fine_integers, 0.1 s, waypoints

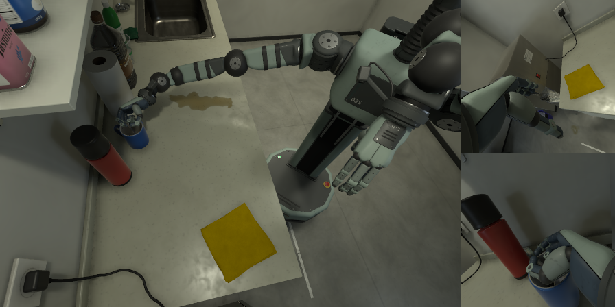R 617 -630 116, 76 58 -30, 60 -80 -1, 0, tips 16 28 91, 16 44 91, 5 37 57, -8 35 51. L 515 -30 374, 0 0 -100, -100 0 0, 81, tips 13 10 103, 18 -89 104, 3 -89 105, -11 -90 102. Camera 822 -136 755, -44 -22 -87, -55 83 7
61689,-63033,11608,-21465,-7119,-15796,0,1555,2813,9058,1629,4382,9133,518,3670,5696,-834,3479,5064,51524,-2956,37357,22221,-22205,-55,8060,1260,1027,10332,1776,-8898,10428,337,-8947,10526,-1057,-9014,10208

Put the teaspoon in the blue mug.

61738,-63038,11507,-21568,-7158,-15721,8,1552,2711,9055,1627,4487,9139,516,3672,5688,-833,3486,5063,51547,-2955,37331,22218,-22207,-39,8060,1260,1027,10332,1776,-8898,10428,337,-8947,10526,-1057,-9014,10208
